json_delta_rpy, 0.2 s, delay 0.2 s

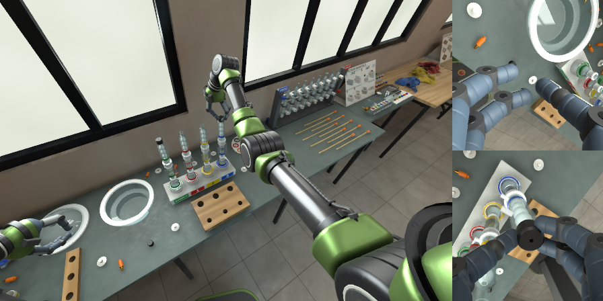R 778 -112 1176, -8 -18 -98, -49 -85 19, 13, tips 0 -15 144, 12 15 146, -12 15 145. L 388 429 1111, 37 -16 -91, 83 -38 41, 9, tips 0 16 145, 12 -17 147, -12 -2 144. Base. Camera 110 -13 1692, 66 -12 -74, -18 -98 0

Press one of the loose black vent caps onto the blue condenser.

{"right": {"position": {"x": 0.2, "y": 0.1, "z": -2.3}, "grip": 0.00, "thumb": {"thumb_x": 0.0, "thumb_y": 3.5, "thumb_z": -4.6}, "index": {"index_x": 0.0, "index_y": 1.3, "index_z": 1.4}, "middle": {"middle_x": 0.0, "middle_y": 2.3, "middle_z": 3.2}}}
